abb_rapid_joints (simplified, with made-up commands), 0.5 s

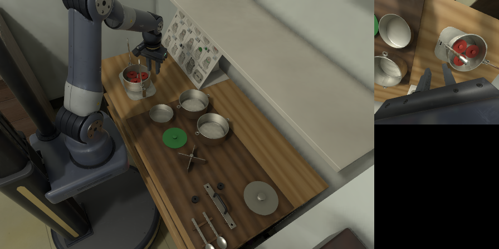R joints -31 30 93 1 57 -3, 419 222 149, 0 1 -100, -56 83 1, 30. Torso joints 453. Base. Camera 69 -564 907, 35 48 -80, 86 -51 7
MoveAbsJ [-31.3,29.7,93.1,0.8,56.9,-3.0], v10, fine, tool0;
g_MoveTo 30.3;
Set_torso [453.4];
Set_base [0.0,0.0,0.0];

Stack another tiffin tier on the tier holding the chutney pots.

MoveAbsJ [-19.9,35.9,88.9,0.8,54.5,5.7], v200, fine, tool0;
